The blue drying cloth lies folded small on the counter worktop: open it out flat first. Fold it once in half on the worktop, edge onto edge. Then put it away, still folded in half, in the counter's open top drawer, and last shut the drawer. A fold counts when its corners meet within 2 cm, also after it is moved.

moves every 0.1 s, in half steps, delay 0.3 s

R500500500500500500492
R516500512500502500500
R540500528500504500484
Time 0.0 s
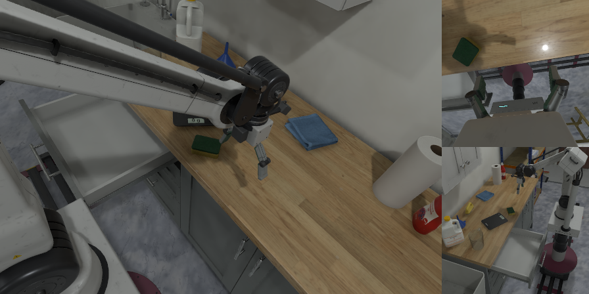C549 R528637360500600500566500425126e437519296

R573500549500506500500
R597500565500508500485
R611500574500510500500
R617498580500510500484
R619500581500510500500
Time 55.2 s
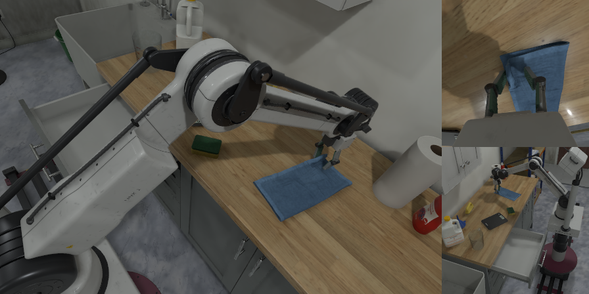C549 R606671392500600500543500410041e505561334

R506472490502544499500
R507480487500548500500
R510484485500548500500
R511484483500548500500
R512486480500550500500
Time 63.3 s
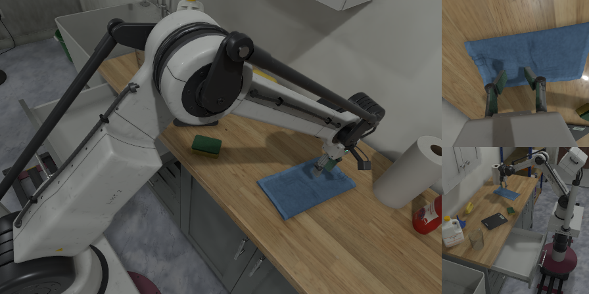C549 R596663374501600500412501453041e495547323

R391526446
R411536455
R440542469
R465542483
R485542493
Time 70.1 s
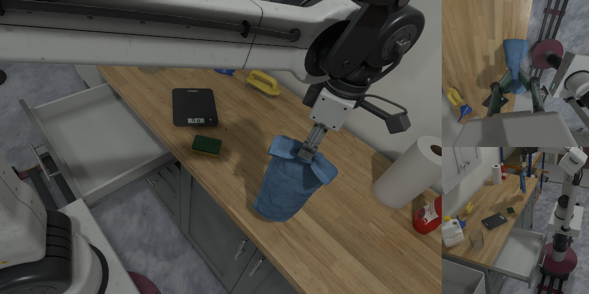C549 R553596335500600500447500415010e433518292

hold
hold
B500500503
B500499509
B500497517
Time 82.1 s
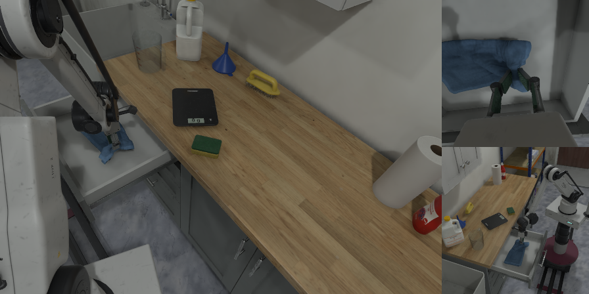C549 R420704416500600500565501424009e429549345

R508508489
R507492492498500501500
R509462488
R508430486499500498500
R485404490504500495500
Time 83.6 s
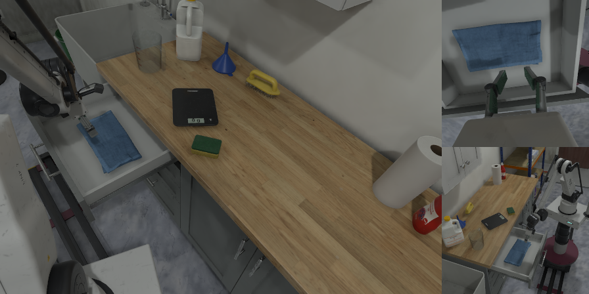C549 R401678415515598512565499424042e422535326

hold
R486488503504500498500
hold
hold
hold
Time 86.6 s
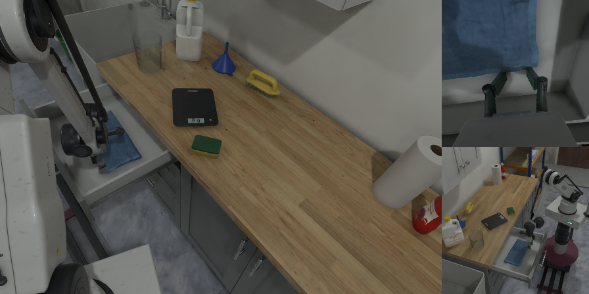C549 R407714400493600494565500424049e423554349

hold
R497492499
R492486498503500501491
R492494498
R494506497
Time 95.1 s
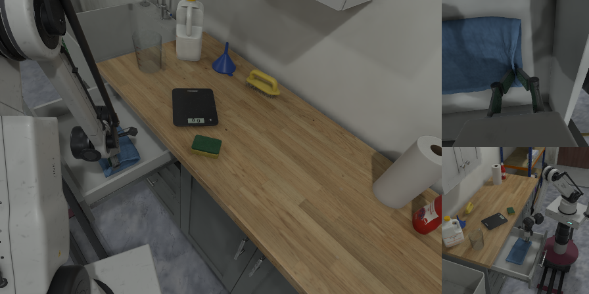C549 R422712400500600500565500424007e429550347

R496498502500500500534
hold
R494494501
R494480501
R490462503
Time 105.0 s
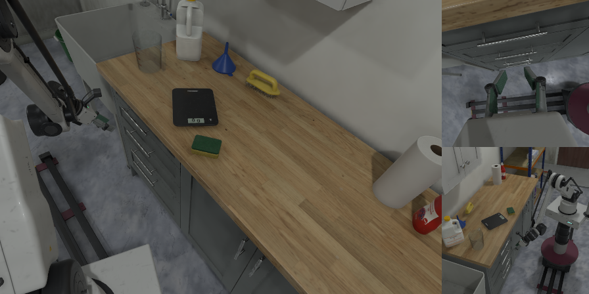C549 R409697439543582538566500424041e409555347

done
